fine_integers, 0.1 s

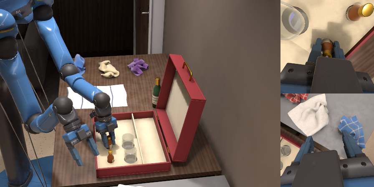R 516 -522 226, 48 -33 -81, -57 -82 0, 70. L 535 -242 68, 17 -17 -97, -70 -71 0, 29. Base. Camera 853 -1522 1172, -11 84 -53, 99 14 1
51643,-52250,22609,26948,-8482,8754,7013,53487,-24224,6829,28019,-11543,3345,2913,0,0,0

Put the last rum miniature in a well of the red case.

51632,-52241,22620,26947,-8480,8756,7013,53506,-24237,6192,28018,-11545,3350,2430,-20,4,-5
